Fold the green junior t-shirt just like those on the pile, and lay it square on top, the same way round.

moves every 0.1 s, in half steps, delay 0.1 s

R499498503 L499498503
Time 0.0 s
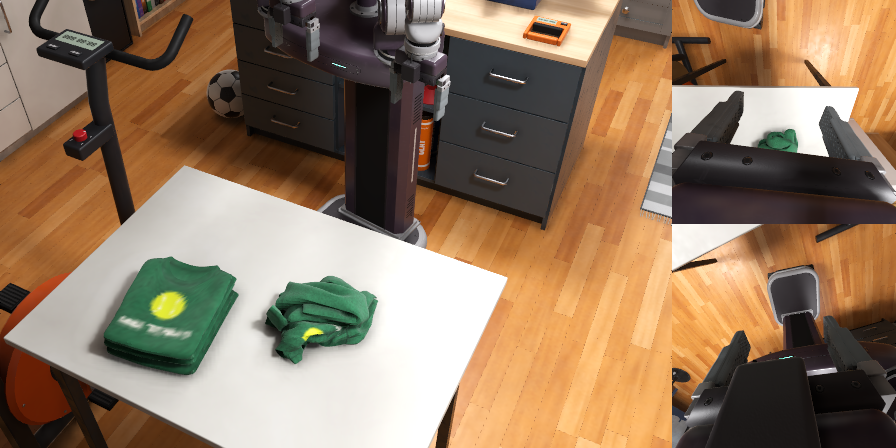C544 R475718615500600499421501561094e464628676 L539722563500600500579500438094e537627621

B502502501
B508508504
B516516507
B524525511
B531532514
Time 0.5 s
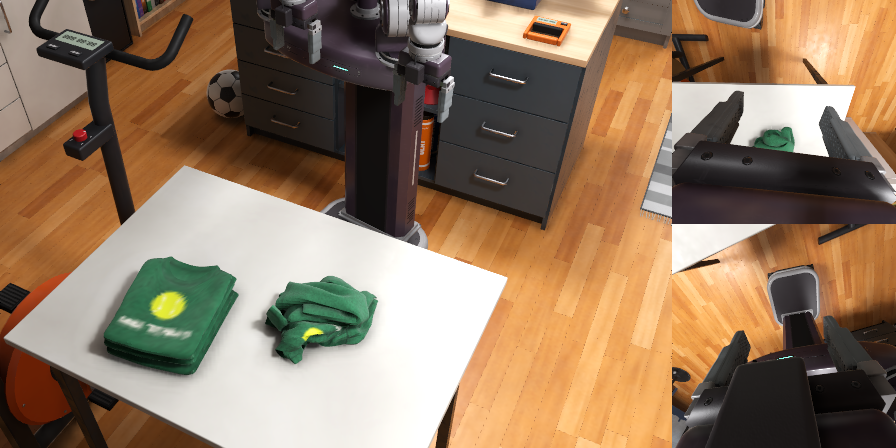C544 R476718610500600499420501560094e465628671 L541722559500600499580499440094e538627617

B537538516
B542543518
B545546520
B546548521
B546548521
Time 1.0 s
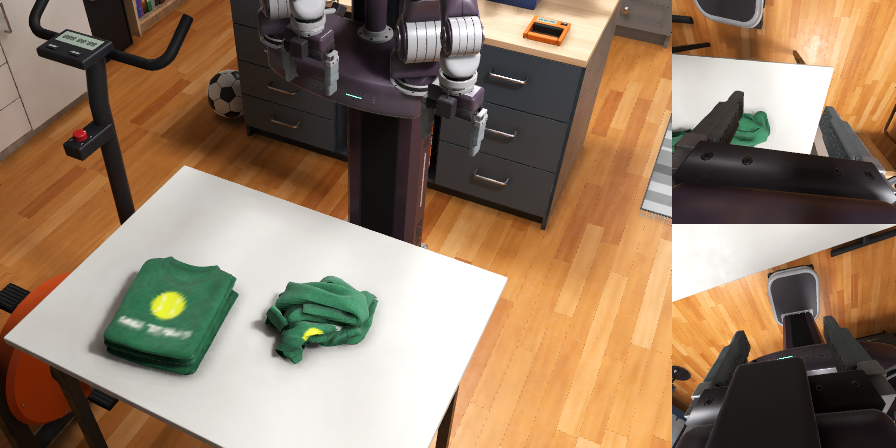C544 R486718576500600499416501555094e470628639 L554722530500600500584500445094e546627590

B545547521
B542544520
B538539517
B533534515
B526527512
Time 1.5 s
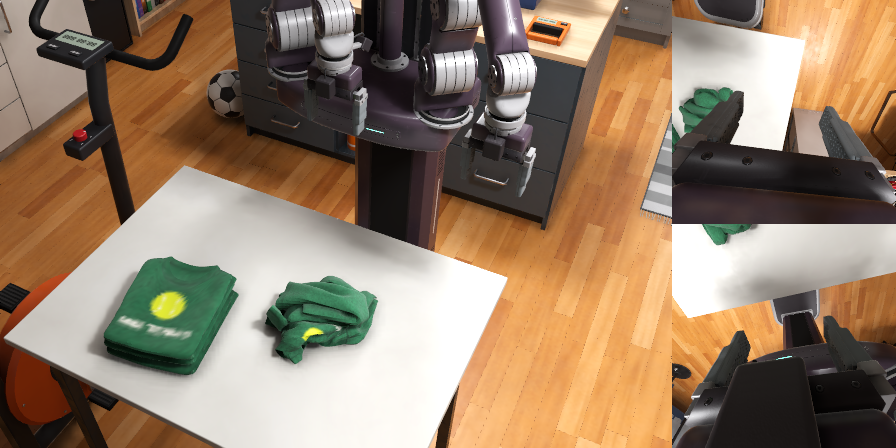C544 R499718543500600500413500548094e479628604 L570723501500600500587500451094e558627561

B519519508
B511510504
hold
hold
hold
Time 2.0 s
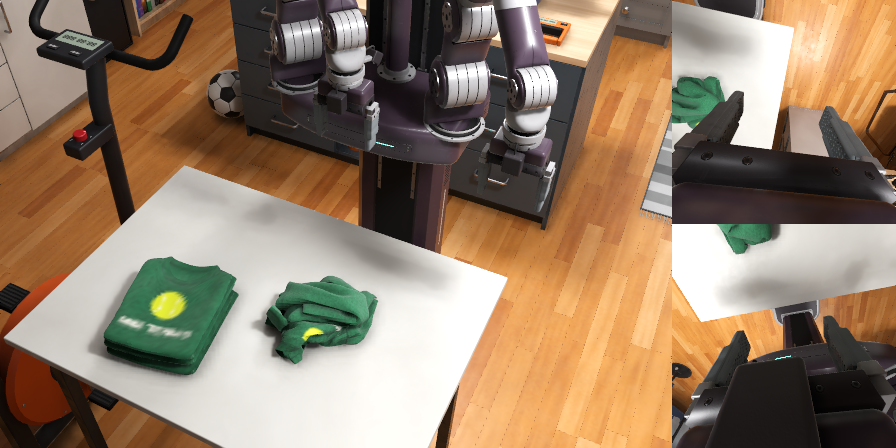C544 R503718533500600499412501547094e482628591 L575722493500600500588500453094e563627551

hold
hold
hold
hold
hold
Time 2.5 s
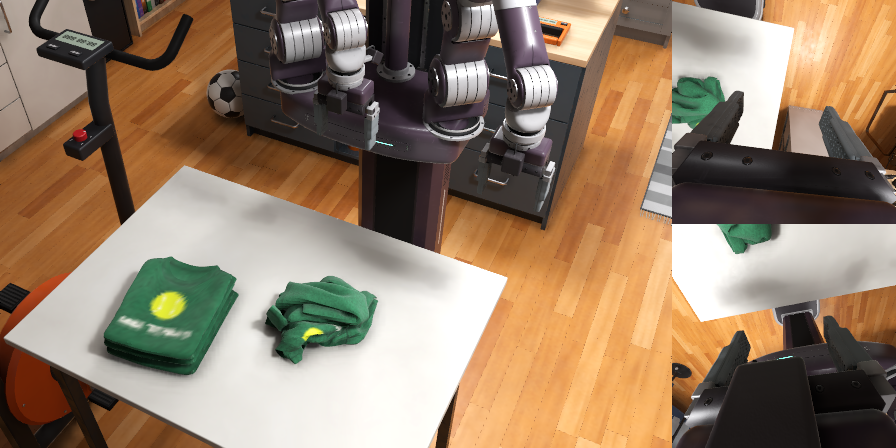C544 R503718533500600500412500547094e482628591 L575722493500600500588500453094e563627550

R487506505498500501500 L488502502
R475516505497498502500 L478508501
R462526505492498502500 L465512499
R449534508489496504500 L454516496
R435542511488496507500 L443520497
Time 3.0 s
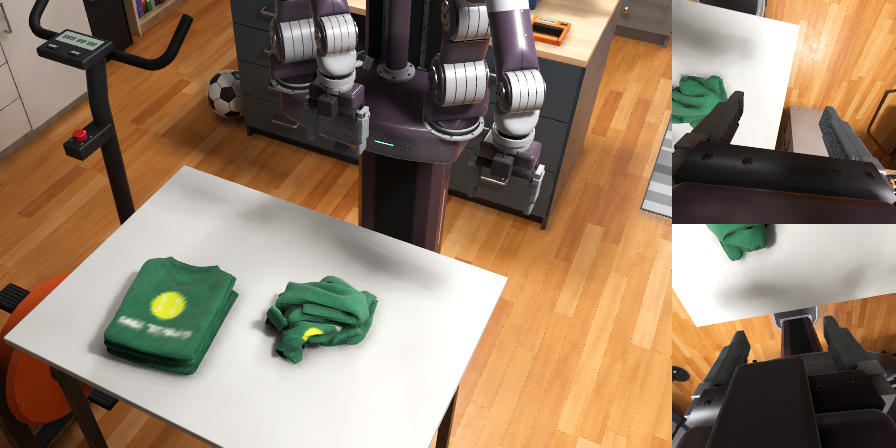C544 R497722534499600495411501546094e481628592 L569724493500600500588500453094e562627549

R428548510486496508500 L436524496
R423552510485496506500 L431526495
R422554511483494507500 L428526494
R420554512484494509500 L428528494
R420552512484496509500e482514487 L428528494
